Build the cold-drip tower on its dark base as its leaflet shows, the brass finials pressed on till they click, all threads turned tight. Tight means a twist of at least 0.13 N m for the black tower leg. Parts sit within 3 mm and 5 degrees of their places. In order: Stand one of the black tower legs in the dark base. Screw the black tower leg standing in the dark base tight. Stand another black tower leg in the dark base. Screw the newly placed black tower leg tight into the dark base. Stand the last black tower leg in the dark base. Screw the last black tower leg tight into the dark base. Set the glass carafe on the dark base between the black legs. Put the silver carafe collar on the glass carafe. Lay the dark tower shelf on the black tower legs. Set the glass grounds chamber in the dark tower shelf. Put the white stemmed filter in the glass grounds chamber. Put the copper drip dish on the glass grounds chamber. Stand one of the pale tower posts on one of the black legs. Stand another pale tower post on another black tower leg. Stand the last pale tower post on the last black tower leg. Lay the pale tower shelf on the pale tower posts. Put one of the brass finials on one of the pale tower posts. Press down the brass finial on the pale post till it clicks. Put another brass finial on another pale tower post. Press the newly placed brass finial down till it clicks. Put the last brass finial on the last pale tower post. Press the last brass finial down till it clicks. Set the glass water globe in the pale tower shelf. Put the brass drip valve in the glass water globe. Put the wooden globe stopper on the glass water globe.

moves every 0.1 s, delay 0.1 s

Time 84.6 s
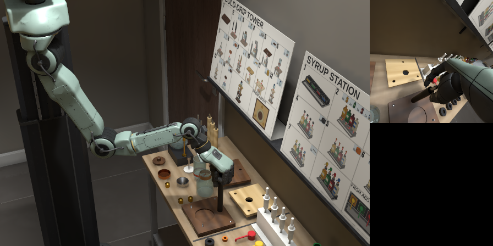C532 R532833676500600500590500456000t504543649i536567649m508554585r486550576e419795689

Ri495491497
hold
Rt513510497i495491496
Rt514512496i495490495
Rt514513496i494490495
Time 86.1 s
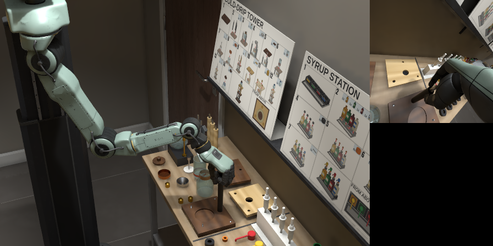C532 R532833676500600500590500456013t517533648i524577650m508554585r486550576e419795689

Rt491509500i509492500
Rt500511500i501490499
Rt509514498i494486496
Rt513515498i492484495
Rt514508499i495491497
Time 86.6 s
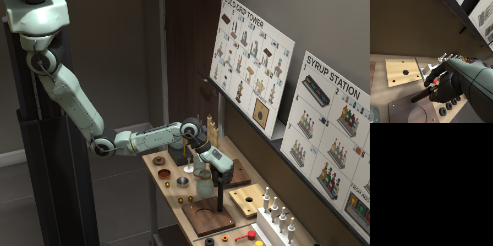C532 R532833676500600500590500456000t505544649i535565649m508554585r486550576e419795689

Ri495491497
Rt514509498i495492496
Rt513510497i494491495
Rt514511496i494491495
Rt514513495i494489494
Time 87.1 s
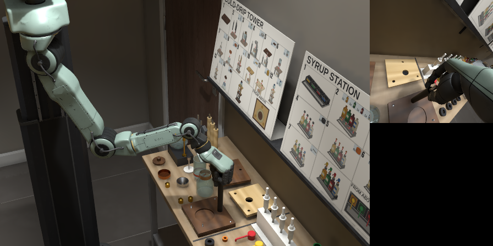C532 R532833675500600500590500456000t509541649i531567650m508554585r486550576e419795689

Rt513515495i495488495
Rt512516495
Ri498486495
Rt503499499i498503500
Rt501496499i499506500
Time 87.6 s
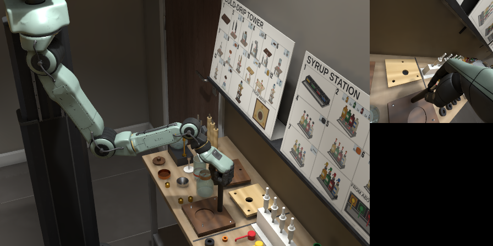C532 R532834675500600500590500456007t519537649i522572650m508554585r486550576e419795689

Rt499496499i501506500
Rt494498500i505503500
Rt489502500i511498500
Rt485506500i514494500
Rt487508500i512492500
